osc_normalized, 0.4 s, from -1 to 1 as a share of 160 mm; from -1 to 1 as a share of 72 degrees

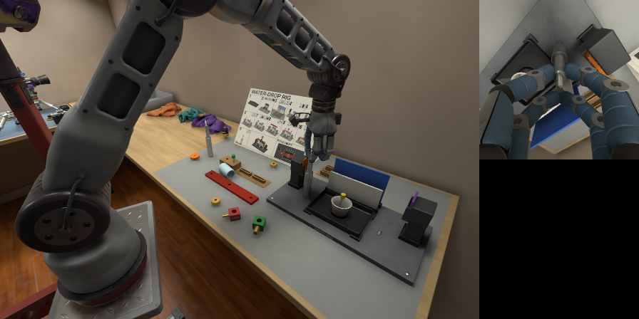R 908 51 940, 1 0 -100, 34 94 0, 8, tips 18 -11 146, 18 13 146, -18 5 145, -18 -5 145. Base. Camera 489 -401 1291, 30 80 -52, 92 -38 -6

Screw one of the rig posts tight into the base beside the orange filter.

[-0.075, -0.055, -0.008, 0.007, -0.002, -0.715, 1.00, 0.000, 0.000, 0.000, 0.000, 0.000, 0.000, 0.000, 0.000, 0.000, 0.000, 0.000, 0.000, 0.000, 0.000, 0.000]
